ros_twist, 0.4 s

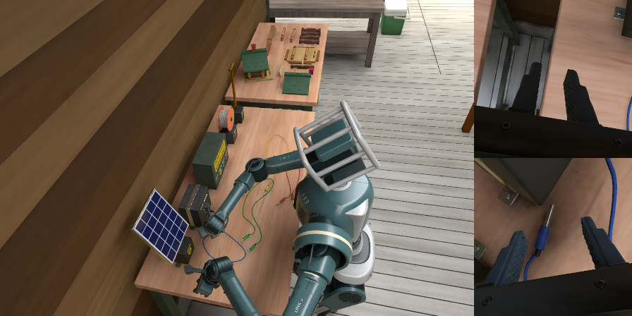R 535 36 31, 40 -39 -83, -71 -71 0, 62. L 464 325 110, 53 0 -85, -1 -100 -1, 27. Base. Camera 77 821 1298, 24 -68 -69, -96 -25 -9

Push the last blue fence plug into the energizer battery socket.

right_twist: {linear: {x: 0.000, y: -0.001, z: -0.034}, angular: {x: 0.00, y: 0.00, z: 0.00}}
right_gripper: {position: 0.062}
left_twist: {linear: {x: 0.000, y: 0.000, z: 0.000}, angular: {x: 0.00, y: 0.00, z: 0.00}}
left_gripper: {position: 0.027}
cmd_vel: {linear: {x: 0.000, y: 0.000}, angular: {z: 0.000}}
